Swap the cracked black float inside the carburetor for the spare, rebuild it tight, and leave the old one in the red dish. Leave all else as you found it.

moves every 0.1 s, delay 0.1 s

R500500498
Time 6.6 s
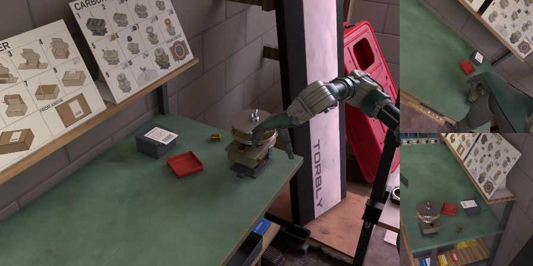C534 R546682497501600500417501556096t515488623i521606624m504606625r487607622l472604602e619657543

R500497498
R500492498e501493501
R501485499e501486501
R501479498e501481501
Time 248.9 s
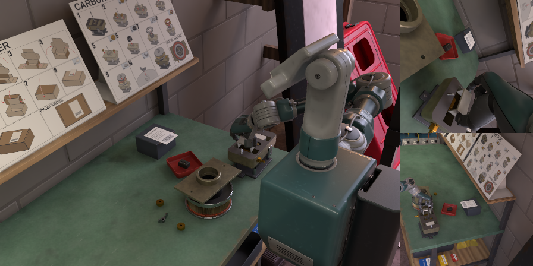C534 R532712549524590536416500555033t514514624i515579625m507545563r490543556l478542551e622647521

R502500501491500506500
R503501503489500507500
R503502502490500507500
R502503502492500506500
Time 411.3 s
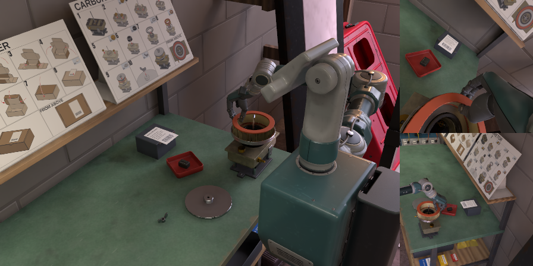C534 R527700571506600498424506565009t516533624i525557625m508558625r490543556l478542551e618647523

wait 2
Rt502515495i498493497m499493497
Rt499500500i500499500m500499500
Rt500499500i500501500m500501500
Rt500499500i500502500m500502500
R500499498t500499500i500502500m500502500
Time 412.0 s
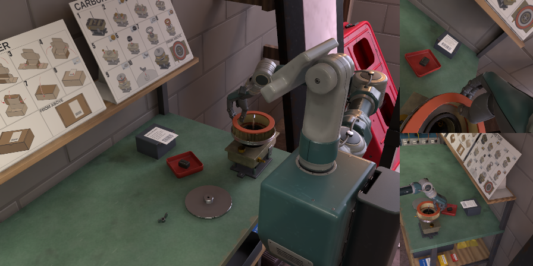C534 R527700572506600498424506565013t516531625i525559626m508559625r490543556l478542551e618647523

Rt500498500i500503500m500503500
Rt500492500i500509500m500508500r500498504l501498502
Rt499488500i499513500m499513500l500499503
R500499498t499488500i499514500m499514500r500498507l501498505
Rr500500504l500499504
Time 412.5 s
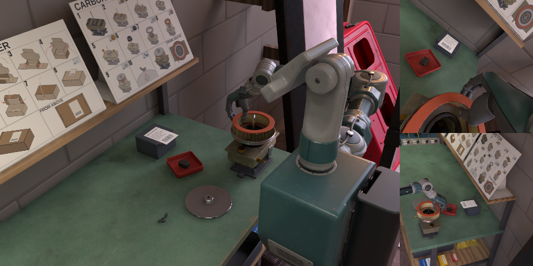C534 R527700572506600498424506565029t516524625i525568626m507568625r490541559l478541553e618647523

Rr500500504
Rr500500502l500500502
Rr500500502
Rr500500502l501500502
hold
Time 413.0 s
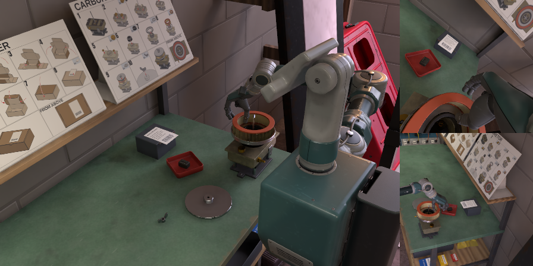C534 R527700572506600498424506565046t515516625i524577626m507577625r490541565l478540558e618647523

Rr500499501
Rl500499501
R500498498
R500492498
R500483498
R500473498
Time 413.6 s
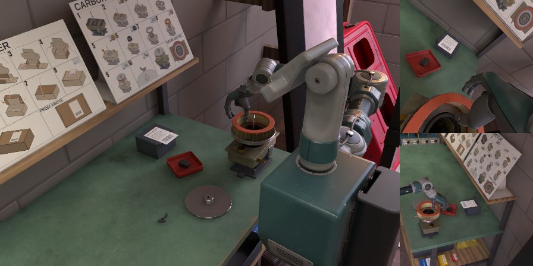C534 R527698572506600498424506565046t515516625i524577626m507577625r490540566l478539560e618647523

R500465496
R494473485500500501500
R486494468
R480511456501500501500
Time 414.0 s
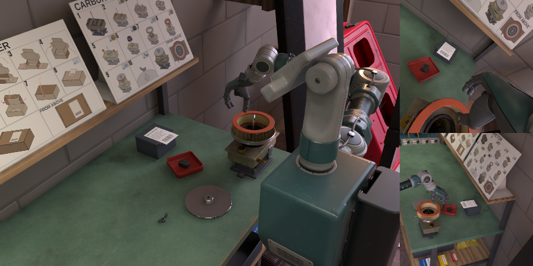C534 R525687568505600498424505565046t515516625i524577626m507577625r490540566l478539560e618645523

R478518452
R479521452500500502500
R479522453500500502500e491499504
R479522453e486496507
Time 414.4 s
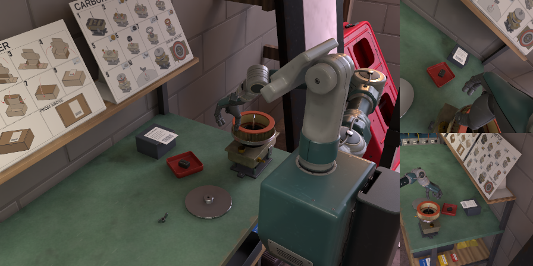C534 R516695548503600499424503565046t515516625i524577626m507577625r490540566l478539560e616646524

R478521453500500501500
R478521452500500502500
R479521452
R480523454501500501500
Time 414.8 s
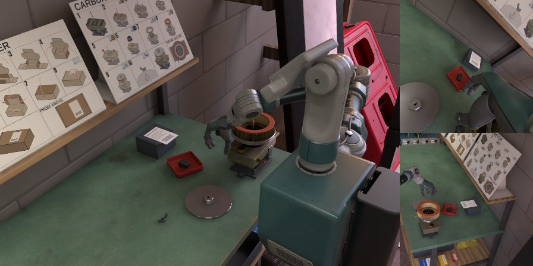C534 R507704527501600500424501565046t515516625i524577626m507577625r490540566l478539560e608645528

R480526456501501501500e461504512
R484533464500501501500e463509509
R490542478500500501500e473514506
R496543489
